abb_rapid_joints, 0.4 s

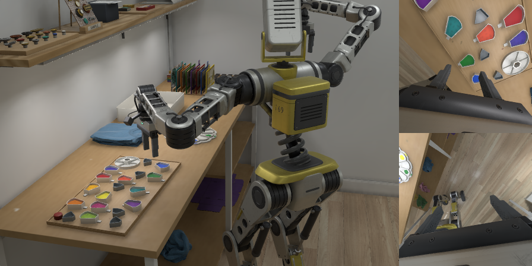R joints -7 127 31 106 -48 97 -149, 340 -317 1154, 0 0 -100, 0 -100 0, 110. L joints 105 126 -99 132 86 -98 99, 183 460 916, 1 -1 -100, 100 4 1, 65. Torso joints 374. Base. Camera -1305 1032 1588, 83 -43 -36, -47 -88 -2
T_ROB_R: MoveAbsJ [-7.3,127.1,31.4,105.7,-48.3,97.5,-148.5], vmax, fine, tool0;
T_ROB_R: g_MoveTo 110.0;
T_ROB_L: MoveAbsJ [105.5,126.2,-98.9,132.3,86.2,-98.4,98.8], vmax, fine, tool0;
T_ROB_L: g_MoveTo 65.2;
Set_torso [374.2];
Set_base [0.0,0.0,0.0];

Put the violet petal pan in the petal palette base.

T_ROB_R: MoveAbsJ [-7.3,127.2,31.4,105.6,-48.3,97.4,-148.5], vmax, fine, tool0;
T_ROB_L: MoveAbsJ [99.4,140.9,-93.4,120.7,85.0,-96.1,89.0], vmax, fine, tool0;
Set_base [-0.3,0.0,0.0];
